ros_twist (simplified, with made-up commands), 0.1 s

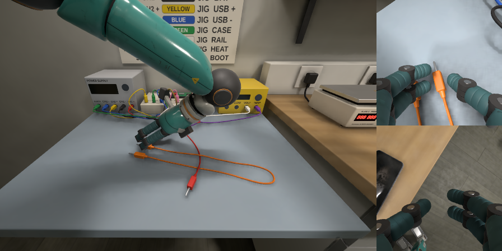R 451 -420 232, 14 -31 -94, -51 -84 20, 19, tips 0 -19 146, 12 18 147, -12 17 147. L 445 265 25, -12 73 -67, 93 -14 -32, 18, tips 0 18 145, 12 -17 146, -12 -17 147. Base. Head 24 31. Camera 190 36 268, 78 35 -52, 41 -91 0

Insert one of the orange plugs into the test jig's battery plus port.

right_twist: {linear: {x: 0.000, y: 0.000, z: 0.000}, angular: {x: 0.00, y: 0.00, z: 0.00}}
right_gripper: {position: 0.019}
right_thumb: {thumb_x: 0.000, thumb_y: 0.000, thumb_z: 0.000}
right_index: {index_x: 0.000, index_y: 0.000, index_z: 0.000}
right_middle: {middle_x: 0.000, middle_y: 0.000, middle_z: 0.000}
left_twist: {linear: {x: 0.002, y: 0.002, z: -0.019}, angular: {x: 0.00, y: 0.00, z: 0.00}}
left_gripper: {position: 0.019}
left_thumb: {thumb_x: 0.000, thumb_y: 0.000, thumb_z: 0.000}
left_index: {index_x: 0.000, index_y: 0.000, index_z: 0.000}
left_middle: {middle_x: 0.000, middle_y: 0.000, middle_z: 0.000}
cmd_vel: {linear: {x: 0.000, y: 0.000}, angular: {z: 0.00}}
head: {pan: 0.00, tilt: 0.00}
